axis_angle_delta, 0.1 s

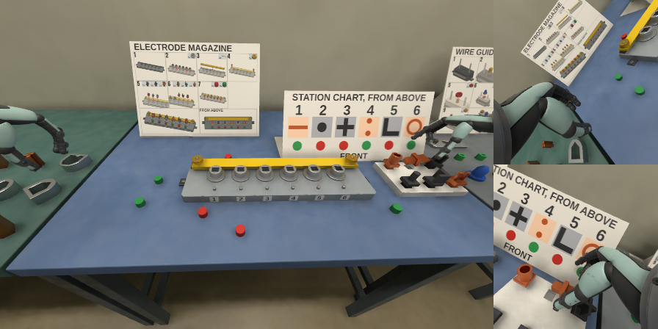R 661 -514 83, 3 40 -91, 100 -5 1, 52, tips 12 -2 105, 15 82 106, 4 42 84. L 563 341 137, 0 0 -100, -98 21 0, 35, tips 13 -15 105, 17 -63 106, 4 -63 105. Base. Head -3 18. Camera 294 -5 341, 76 -5 -65, -5 -100 2

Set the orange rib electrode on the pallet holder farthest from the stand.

right position: 0.0 0.0 0.0; gripper: 6.0; thumb: 0.0 -0.9 -0.3; index: -0.2 0.7 -0.2; middle: 0.1 -0.6 -2.0
left position: 0.0 0.0 0.0; thumb: 0.0 0.1 0.0; middle: 0.0 -0.1 0.0
base: 0.0 0.0 0.0
